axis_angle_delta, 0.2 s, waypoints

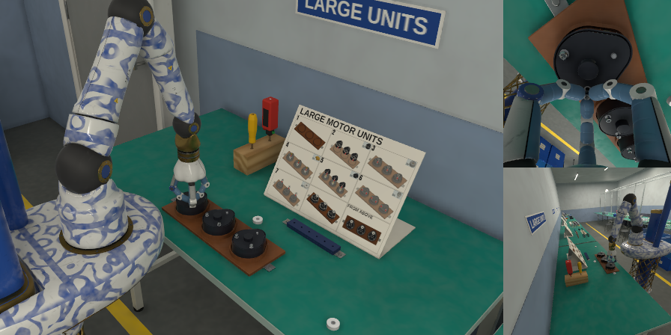R 386 91 55, -1 0 -100, 50 -87 -1, 7, tips 0 -12 132, 10 6 132, -10 6 132. Base. Camera -292 -869 871, 59 62 -51, 73 -69 1

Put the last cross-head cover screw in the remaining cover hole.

position: 0.0 0.0 -0.2; gripper: 0.7; thumb: 0.0 0.0 0.0; index: 0.0 0.0 0.1; middle: 0.0 0.0 0.1
base: 0.0 0.0 0.0
